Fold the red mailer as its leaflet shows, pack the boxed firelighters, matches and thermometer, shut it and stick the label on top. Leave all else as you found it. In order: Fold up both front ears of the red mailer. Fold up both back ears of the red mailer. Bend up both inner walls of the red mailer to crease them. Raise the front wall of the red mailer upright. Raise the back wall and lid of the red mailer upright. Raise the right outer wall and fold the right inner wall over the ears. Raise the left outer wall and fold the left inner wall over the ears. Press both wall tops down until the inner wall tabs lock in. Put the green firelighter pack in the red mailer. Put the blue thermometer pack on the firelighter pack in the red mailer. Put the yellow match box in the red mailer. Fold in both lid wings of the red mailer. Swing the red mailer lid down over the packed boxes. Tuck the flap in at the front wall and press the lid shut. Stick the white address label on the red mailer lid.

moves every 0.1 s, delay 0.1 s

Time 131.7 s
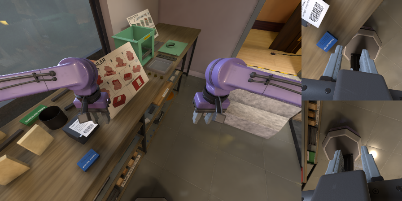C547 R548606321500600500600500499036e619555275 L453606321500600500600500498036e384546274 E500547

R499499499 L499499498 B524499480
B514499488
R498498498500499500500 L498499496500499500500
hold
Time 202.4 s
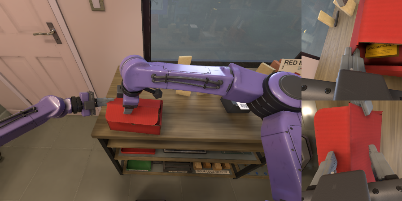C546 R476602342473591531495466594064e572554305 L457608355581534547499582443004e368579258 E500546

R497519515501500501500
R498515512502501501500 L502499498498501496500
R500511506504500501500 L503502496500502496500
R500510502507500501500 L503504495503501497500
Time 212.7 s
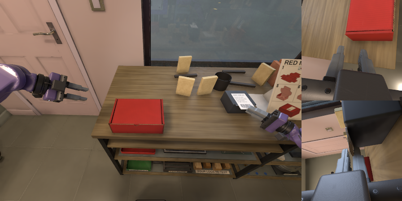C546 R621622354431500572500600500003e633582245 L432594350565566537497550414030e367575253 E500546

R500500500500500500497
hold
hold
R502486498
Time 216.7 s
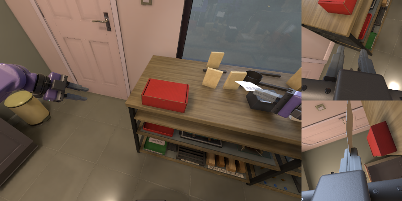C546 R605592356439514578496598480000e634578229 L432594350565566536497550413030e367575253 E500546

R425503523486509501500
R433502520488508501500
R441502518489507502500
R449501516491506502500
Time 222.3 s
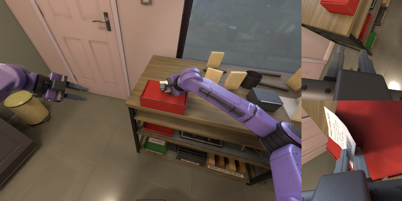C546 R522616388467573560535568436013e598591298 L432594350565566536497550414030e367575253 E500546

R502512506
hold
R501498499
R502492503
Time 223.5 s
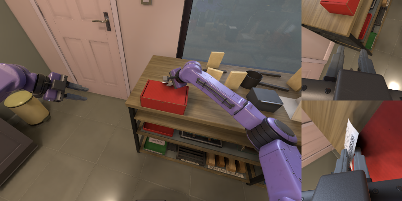C546 R526618400467573560535568436013e593592301 L432594350565566536497550414030e367575254 E500546

R512490497
R521491494
R521502494
R513511496e509508493
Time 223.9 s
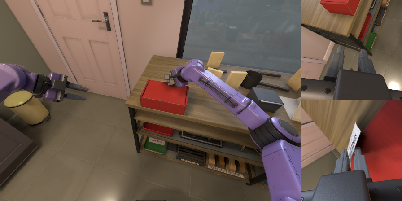C546 R530616399467573560535568436013e597590298 L432594350565566536497550413030e367575253 E500546

R504513499
hold
R499498500
R499492497
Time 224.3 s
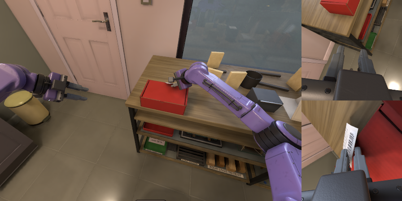C546 R532618399467573560535568436013e598592298 L432594350565566536497550414030e367575253 E500546

R495490482
R491492468
R492503469e515505489
R495512481
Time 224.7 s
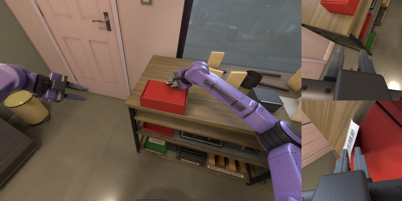C546 R530616392467573560535568436013e602591295 L432594350565566536497550413030e367575253 E500546

R499514494
R499508499
R499498500
R499492497
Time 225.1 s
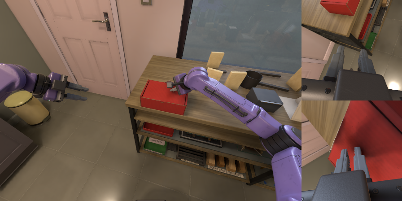C546 R529619389467573560535568436013e602593294 L432594350565566536497550414030e367575253 E500546

R495490482
R491493468
R491503468
R495511481e507507493
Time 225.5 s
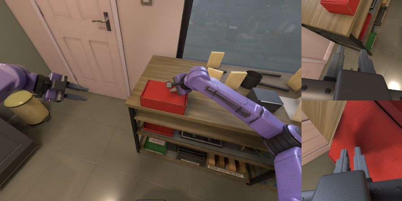C546 R528617383467573560535568436013e606592292 L432594350565566536497550413030e367575253 E500546

R499512494
hold
R500503500
hold
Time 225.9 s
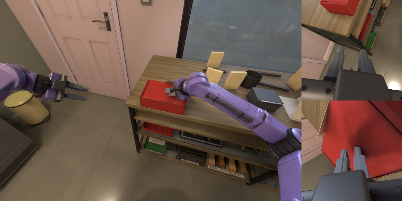C546 R527619380467573560535568436013e606593292 L432594350565566536497550414030e367575254 E500546

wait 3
R500497500
R500492500
R500491501
hold
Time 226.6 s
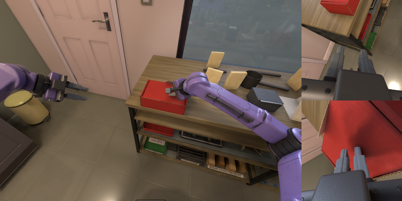C546 R527618380467573560535568436013e606592292 L432594350565566536497550413030e367575253 E500546

hold
hold
hold
R510489493
R522479485
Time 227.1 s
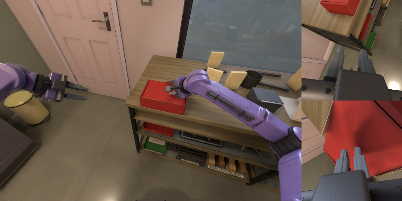C546 R527617380467573560535568436013e606592292 L432594350565566536497550413030e367575253 E500546

R541474475e533490471
R552479468
R554487468
R547491473
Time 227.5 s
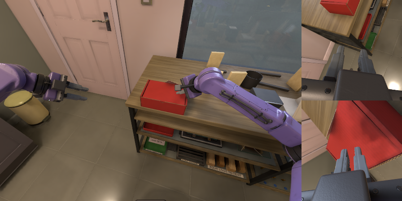C546 R540609372467573560535568436013e618588280 L432594350565566536497550414030e367575253 E500546

R530496482
R515498491
hold
hold
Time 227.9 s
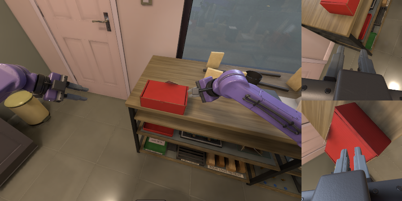C546 R549608366467573560535568436013e623586273 L432594350565566536497550414030e367575253 E500546

hold
hold
B504500500
B517500500
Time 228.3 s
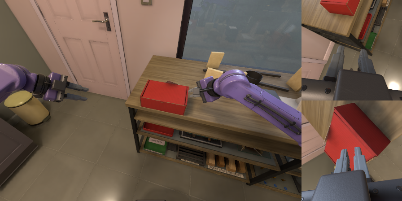C546 R550608366467573560535568436013e624586273 L432594350565566536497550414030e367575254 E500546

B532500502
B541501507
B539501511
B527501509
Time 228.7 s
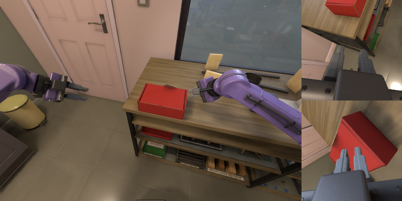C546 R550608366467573560535568436013e623586273 L432594350565566536497550414030e367575253 E500546

hold
hold
hold
hold
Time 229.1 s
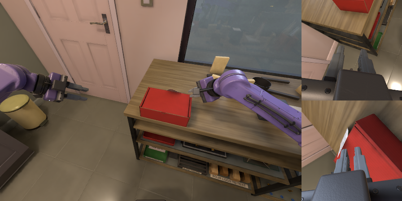C546 R550607367467573560535568436013e624586274 L432594350565566536497550414030e367576254 E500546

hold
hold
hold
hold
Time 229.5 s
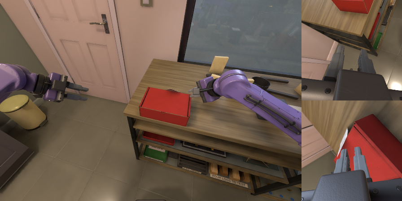C546 R550608366467573560535568436013e623586273 L432594350565566536497550413030e367575253 E500546

hold
hold
L519502505501500503486 B500500500
L538503510502499506500
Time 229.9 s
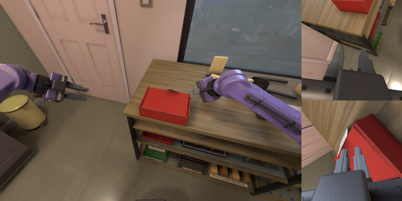C546 R550608366467573560535568436013e623586273 L432594350565566536497550413027e367575254 E500546

L560504516502499510500
L572505520503498512500
L578505522503498513500e530491563
L581506522504498513500
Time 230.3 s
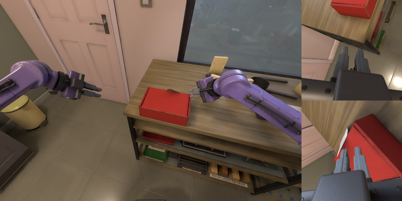C546 R550608366467573560535568436013e624586273 L448596354559571538493551414016e371574265 E500546

L581506522504498513500
L582506522504498513500e556482563
L582506523504498513500e563481558
L582506522504498513500e573482554
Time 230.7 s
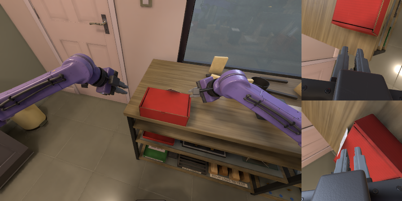C546 R550608366467573560535568436013e624586273 L479598363545579542486553416016e391568291 E500546

L582506522504498513500e581482547
L581506522504498512500e585485538
L579509523504498510500e587490529
L573512524503498508500e585497520
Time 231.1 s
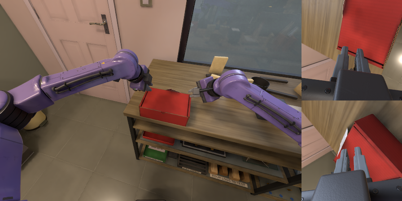C546 R550608366467573560535568436013e623586273 L506601370532583546479553418016e419563305 E500546

L556519523e567506512
L537525521e547513507
L518521515
hold
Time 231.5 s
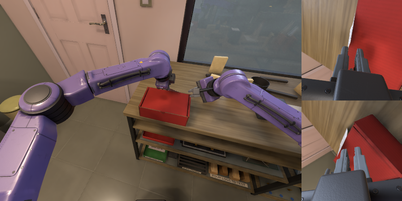C546 R550608366467573560535568436013e623586273 L523606377527584548477554419016e435564308 E500546

L501504503
hold
hold
hold
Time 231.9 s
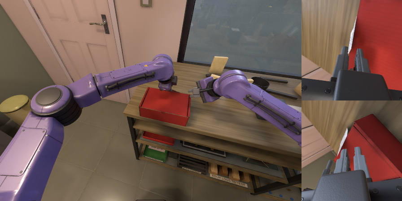C546 R550608366467573560535568436013e623586273 L525609379527583548478554419016e438566309 E500546

L501505504
L503510507
L505515509
L505517510
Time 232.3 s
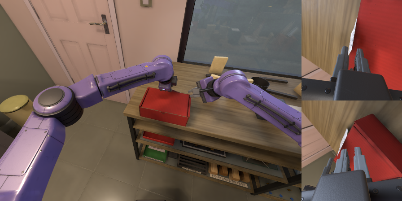C546 R550608366467573560535568436013e623586273 L526612381527583548478554419016e440567309 E500546

L505517510
L504515509
L504510506
L502505503
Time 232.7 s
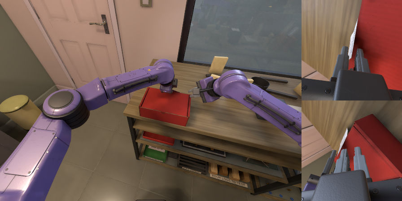C546 R550608366467573560535568436013e623586273 L527617383527583548478554419016e443570309 E500546

hold
L500500500500500500496
hold
L500500500500500500496
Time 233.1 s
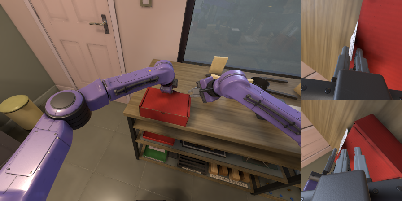C546 R550608366467573560535568436013e623586273 L528617384527583548478554419012e444570309 E500546

hold
L500500499501500500497
hold
L499499500500500500497
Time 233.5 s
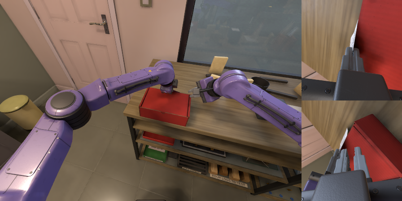C546 R550608366467573560535568436013e623586273 L528617384527583549478555419001e444570309 E500546

hold
hold
hold
L500496500
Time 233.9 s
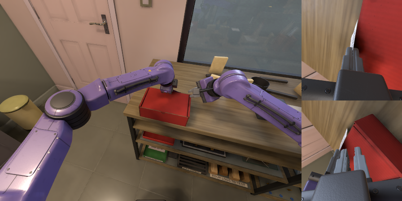C546 R550608366467573560535568436013e623586273 L527617384527583548478554419000e444570309 E500546

L500492500e501499500
L500485500e501498500
L500481499
L500484499
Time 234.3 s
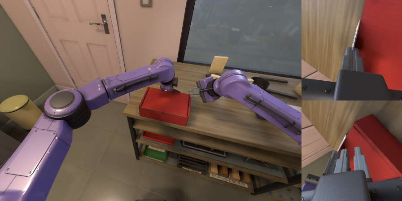C546 R550608366467573560535568436013e623586273 L528613384527583548478554419000e444569309 E500546

hold
L500496500
hold
hold
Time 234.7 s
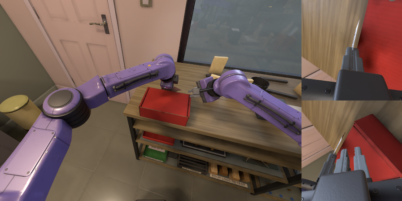C546 R550608366467573560535568436013e623586273 L528611384527583548478554419000e444568309 E500546

L500500500
L500492500503504495500
L500476499509511487500
L497464493514518479500
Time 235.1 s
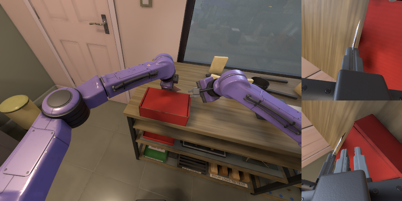C546 R550608366467573560535568436013e623586273 L528610384530582549477556420000e443568309 E500546

L492461481518522474500e426518494
L486470468519524471500e419532487
Re500500500 L481485457520525470500e418546478
L478498454517521475500e429543473
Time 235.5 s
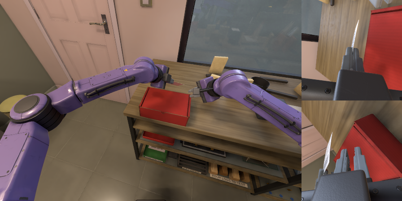C546 R550608366467573560535568436013e623586273 L525598377563558551479576439000e422572308 E500546

L478505454511514483500e445533473
L484505463
L492504477
hold
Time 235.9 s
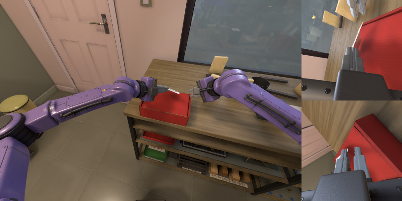C546 R550607366467573560535568436013e624586273 L518599363580538546486587452000e400584299 E500546

hold
hold
hold
R489498511 L501508502
